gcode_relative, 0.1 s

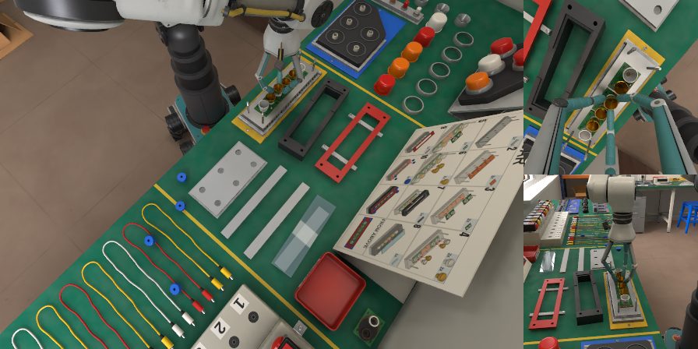R 340 146 843, 0 0 -100, -90 -43 0, 25, tips 0 -18 199, 17 10 200, -17 9 199. Base. Camera 756 -139 1483, -31 17 -93, 50 87 -1

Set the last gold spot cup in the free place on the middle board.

G91 G1 X0.0 Y0.0 Z0.0 A0.0 B0.0 C0.0 S24.8
M100 (thumb) 0.0 -1.0 0.0
M100 (index) 1.0 1.0 0.5
M100 (middle) -1.0 0.0 0.0
